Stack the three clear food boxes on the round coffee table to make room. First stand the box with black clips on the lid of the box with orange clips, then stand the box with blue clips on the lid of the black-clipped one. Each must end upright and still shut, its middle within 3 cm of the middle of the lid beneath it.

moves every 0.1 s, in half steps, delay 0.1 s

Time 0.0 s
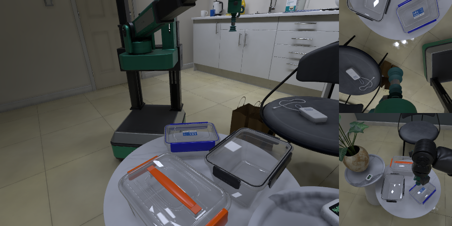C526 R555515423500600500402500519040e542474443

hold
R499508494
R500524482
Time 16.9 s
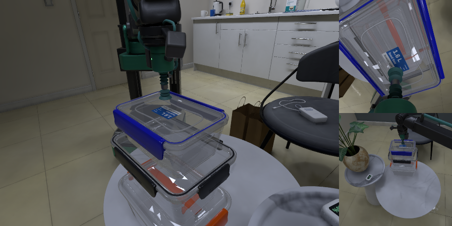C526 R500534340500600500411500454040e496491364

R489444553
R490458557
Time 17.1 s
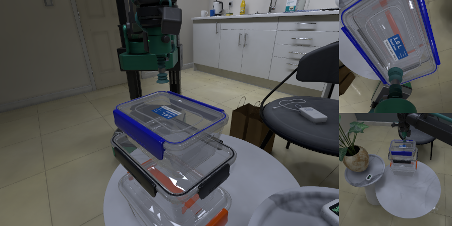C526 R499528345500600500411500454040e495485368

R491472553
R492480541
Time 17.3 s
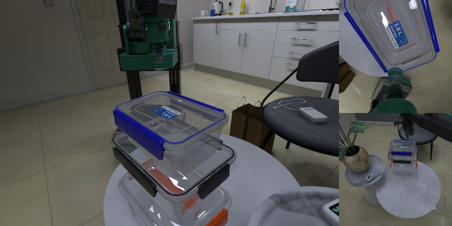C526 R498524351500600500411500454040e494481374

R494490523
R497496508
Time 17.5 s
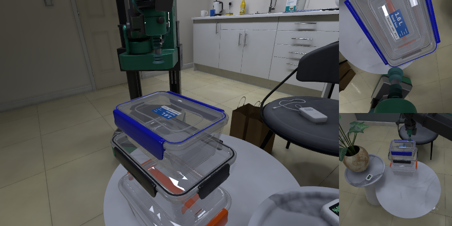C526 R497522355500600500411500454040e493479378

R500500502
hold
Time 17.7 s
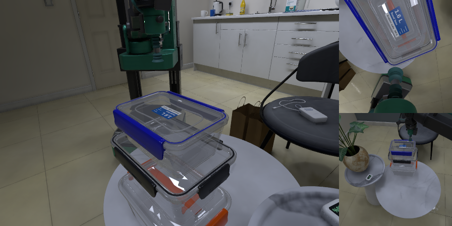C526 R497522355500600500411500454040e493478379

hold
hold
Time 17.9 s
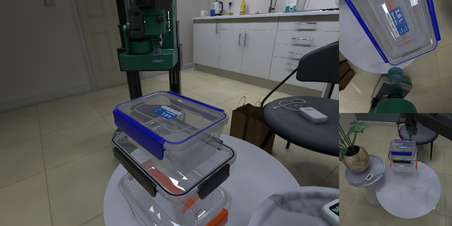C526 R497522355500600500411500454040e493478379

hold
hold
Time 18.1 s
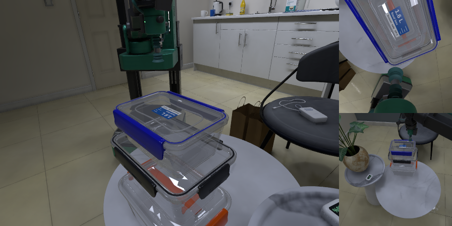C526 R497522355500600500411500454040e493478379

hold
hold
